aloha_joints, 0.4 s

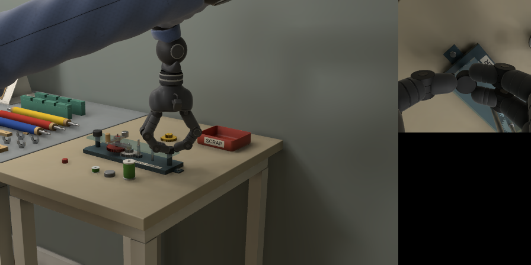R joints 121 41 -120 113 -73 18 15, 710 -242 51, -1 0 -100, -80 59 1, 14, tips 0 -20 158, 15 14 158, -15 19 160. Torso joints 549. Base. Camera -244 -1187 506, 72 64 -29, 67 -74 2
[2.104, 0.715, -2.089, 1.967, -1.281, 0.306, 0.257, 0.09, 0.000, -0.020, 0.158, 0.015, 0.014, 0.158, -0.015, 0.019, 0.160, 0.549, 0.000, 0.000, 0.000]

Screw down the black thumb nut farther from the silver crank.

[2.107, 0.707, -2.095, 1.968, -1.271, 0.303, 0.033, 0.13, 0.000, -0.022, 0.157, 0.015, 0.017, 0.158, -0.015, 0.023, 0.160, 0.548, 0.000, 0.000, 0.000]
